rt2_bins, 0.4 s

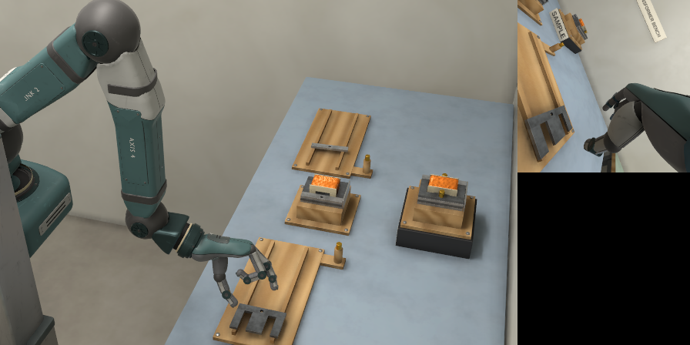R 85 -478 118, -24 -50 -83, 40 -83 39, 44, tips 15 7 124, 15 87 126, 6 43 74. Base. Camera -872 -790 1082, 78 25 -57, 30 -96 0

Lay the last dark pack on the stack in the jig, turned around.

0 132 126 125 193 191 198 139 128 128 128 128 128 128 128 128 128 128 128 128
